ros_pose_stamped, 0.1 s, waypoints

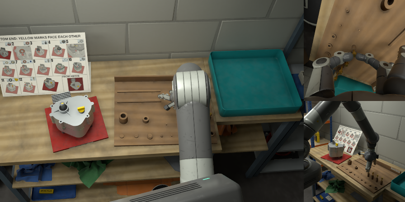R 600 -118 75, 0 0 -100, 94 35 0, 5, tips 0 -15 158, 30 124 157, 0 13 160, -30 119 162. Base. Camera -160 240 1441, 52 -15 -84, -21 -98 4
pose: {position: {x: 0.5996, y: -0.1176, z: 0.0751}, orientation: {x: 0.572, y: 0.820, z: -0.001, w: 0.001}}
gripper: {position: 0.0052}
thumb: {thumb_x: 0.0000, thumb_y: -0.0153, thumb_z: 0.1582}
index: {index_x: 0.0303, index_y: 0.1244, index_z: 0.1570}
middle: {middle_x: 0.0000, middle_y: 0.0133, middle_z: 0.1601}
ring: {ring_x: -0.0303, ring_y: 0.1188, ring_z: 0.1621}
base: {forward: 0.0000, left: 0.0000, turn_left: 0.000}

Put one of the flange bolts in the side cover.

gripper: {position: 0.0000}
thumb: {thumb_x: 0.0000, thumb_y: -0.0143, thumb_z: 0.1570}
index: {index_x: 0.0303, index_y: 0.1219, index_z: 0.1595}
middle: {middle_x: 0.0000, middle_y: 0.0098, middle_z: 0.1586}
ring: {ring_x: -0.0303, ring_y: 0.1230, ring_z: 0.1578}
